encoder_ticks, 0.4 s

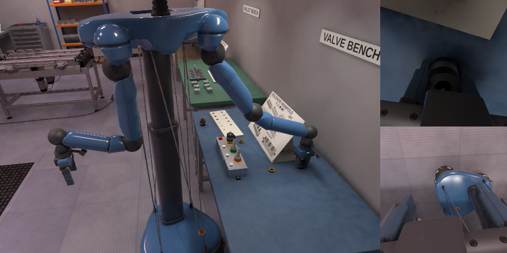R joints 97 -7 120 0 -113 0, 43 -513 153, 0 0 -100, -99 12 0, 94. L joints 63 29 47 0 -76 108, 315 666 15, 0 0 -100, 16 99 0, 42. Torso joints 845. Base. Camera 1111 -304 959, -80 31 -52, 38 93 -3
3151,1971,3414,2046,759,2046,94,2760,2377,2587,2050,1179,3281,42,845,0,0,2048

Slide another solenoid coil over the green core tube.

3151,1971,3412,2046,759,2046,94,2761,2357,2671,2050,1116,3281,32,845,0,0,2048
